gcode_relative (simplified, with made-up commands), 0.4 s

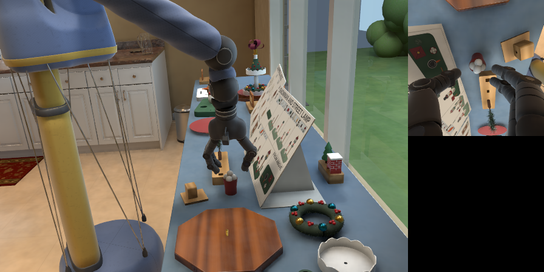R 273 -835 99, 13 17 -98, -76 65 1, 64, tips 0 -44 177, 15 43 178, -15 42 178. Base. Camera -253 -1685 570, 43 83 -35, 87 -48 -8

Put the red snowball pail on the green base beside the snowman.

G91 G1 X-1.0 Y-0.3 Z-41.3 A0.0 B0.0 C0.0 S49.2
M100 (thumb) 0.0 4.9 0.1
M100 (index) 0.0 -4.6 0.1
M100 (middle) 0.0 -4.6 0.1
